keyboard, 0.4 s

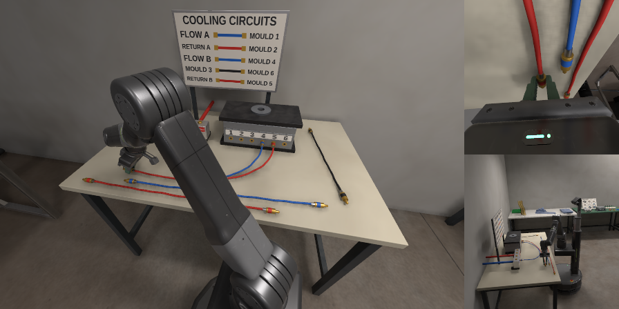R -442 541 548, -49 86 10, -21 0 -98, 18. Base. Camera 571, 0 64 77, 100 0 0

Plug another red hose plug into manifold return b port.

> d34 r46 w20 e14 l1 x17
